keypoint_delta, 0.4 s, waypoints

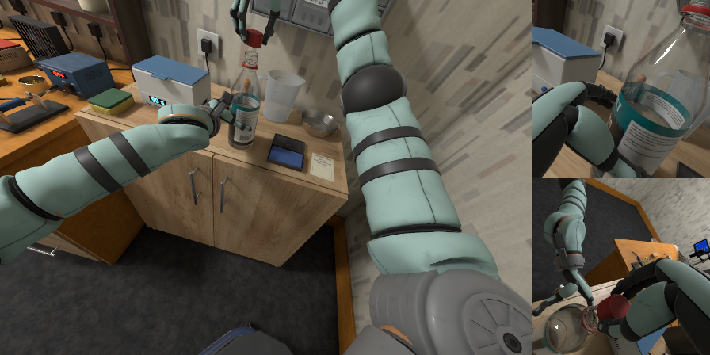R -5 89 441, -1 100 0, -95 -1 -30, 28, tips 13 18 105, 20 58 106, 5 59 105. L -20 267 435, 74 42 53, 58 0 -82, 81, tips 13 17 99, 18 -95 101, 3 -96 102. Camera 362, 16 74 65, 98 -21 0

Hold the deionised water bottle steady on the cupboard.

R500500500486500495514500505t500509498i500496499m500495499 L516508511501500502500500501t500498501i500500501m500502501
